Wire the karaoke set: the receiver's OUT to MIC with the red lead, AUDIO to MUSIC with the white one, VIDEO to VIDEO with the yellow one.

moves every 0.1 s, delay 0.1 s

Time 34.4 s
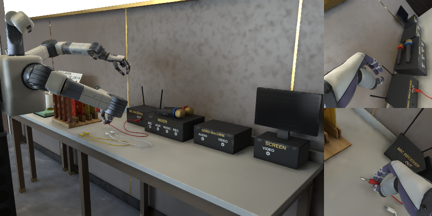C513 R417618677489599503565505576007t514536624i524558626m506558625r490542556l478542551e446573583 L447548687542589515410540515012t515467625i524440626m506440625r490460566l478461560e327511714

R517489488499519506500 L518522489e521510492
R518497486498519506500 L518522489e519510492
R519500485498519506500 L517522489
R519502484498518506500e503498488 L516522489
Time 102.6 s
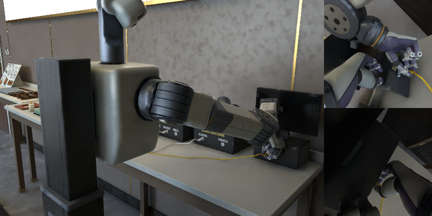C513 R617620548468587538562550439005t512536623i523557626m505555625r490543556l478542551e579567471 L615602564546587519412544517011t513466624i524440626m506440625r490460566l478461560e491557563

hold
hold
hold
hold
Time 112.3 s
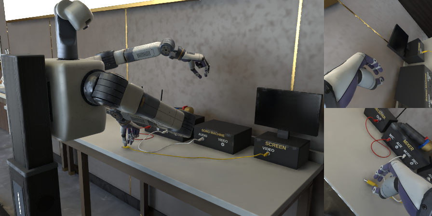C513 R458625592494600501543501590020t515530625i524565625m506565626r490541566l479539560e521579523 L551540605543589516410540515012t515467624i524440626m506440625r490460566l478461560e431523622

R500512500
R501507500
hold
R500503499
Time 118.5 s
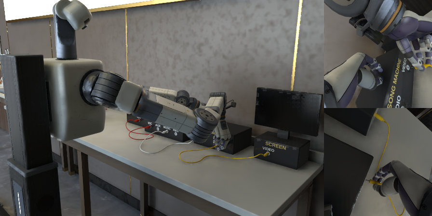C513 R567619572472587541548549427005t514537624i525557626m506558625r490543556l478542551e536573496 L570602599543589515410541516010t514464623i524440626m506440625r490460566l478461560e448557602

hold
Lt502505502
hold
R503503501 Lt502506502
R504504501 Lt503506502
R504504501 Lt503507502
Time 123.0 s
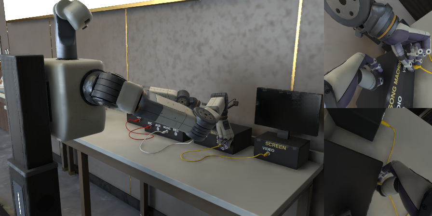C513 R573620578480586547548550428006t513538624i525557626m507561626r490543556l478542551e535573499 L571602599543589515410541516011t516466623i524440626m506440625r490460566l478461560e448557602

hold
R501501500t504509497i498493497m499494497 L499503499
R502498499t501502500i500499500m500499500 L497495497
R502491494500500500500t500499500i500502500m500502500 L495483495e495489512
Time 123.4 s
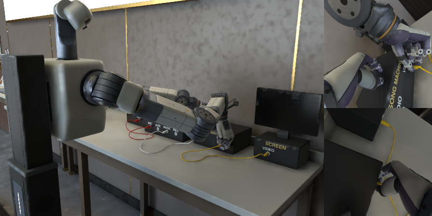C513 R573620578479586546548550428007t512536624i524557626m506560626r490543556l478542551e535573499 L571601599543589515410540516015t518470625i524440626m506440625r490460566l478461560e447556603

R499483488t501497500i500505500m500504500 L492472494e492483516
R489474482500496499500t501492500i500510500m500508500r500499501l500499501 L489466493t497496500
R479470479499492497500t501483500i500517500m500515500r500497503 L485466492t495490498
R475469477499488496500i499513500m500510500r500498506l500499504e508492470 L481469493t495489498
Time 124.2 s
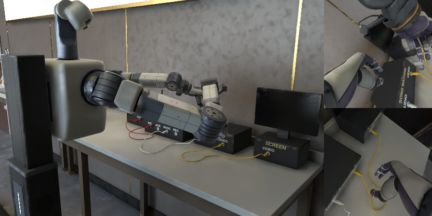C513 R559599562477589539570543443040t515519624i524575625m507574626r490540562l478540557e541564478 L557578594543589515410541516012t515467624i524440626m506440625r490460566l478461560e436545619

R476474479498482495500r500500502l500500502e505478474 L473478494
R478476480498483495500r500500502e503482477 L478483496
R481479483498485496500r500500502e502482480 L484487497
R489488490499491498500r500500502e501487489 L491494498
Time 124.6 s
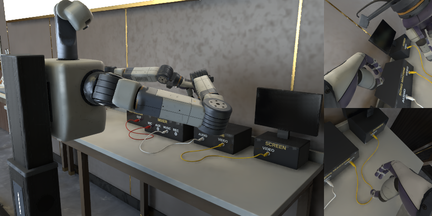C513 R551590555476592532583537458040t515519624i524575625m507574626r490540564l478540559e542558470 L548571592543589515410541516012t515467624i524440626m506440625r490460566l478461560e431542623

R496496496l501499501e501492494
Re500499500
L501500501
R500500501500500500500
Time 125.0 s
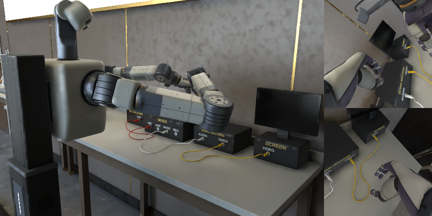C513 R549588553475592530586536463040t515519624i524575625m507574626r490540566l479539560e543554467 L546570592543589515410540516012t515467624i524440626m506440625r490460566l478461560e429541625

R500500500 L500500500
hold
hold
hold
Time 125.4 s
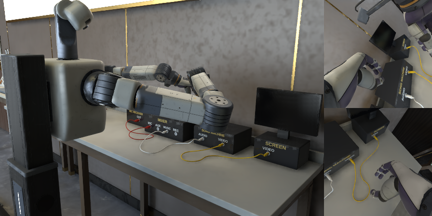C513 R549588553475592530586536463040t515519624i524575625m507574626r490540566l479539560e543554467 L546570592543589515410540516012t515467624i524440626m506440625r490460566l478461560e429541625

hold
hold
hold
hold
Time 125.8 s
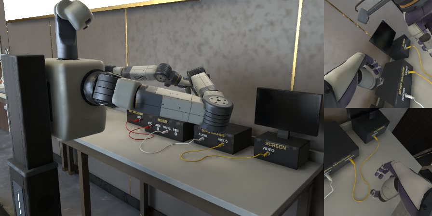C513 R549588553475592530586536463040t515519624i524575625m507574626r490540566l479539560e543554467 L546569592543589515410540516012t515467624i524440626m506440625r490460566l478461560e429541625

hold
hold
hold
hold
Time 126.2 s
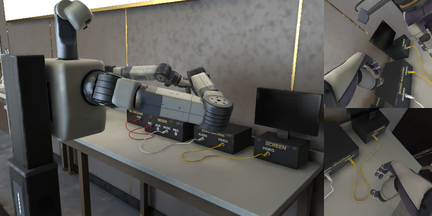C513 R549588553475592530586536463040t515519624i524575625m507574626r490540566l479539560e543554467 L546570592543589515410540516012t515467624i524440626m506440625r490460566l478461560e429541625

done
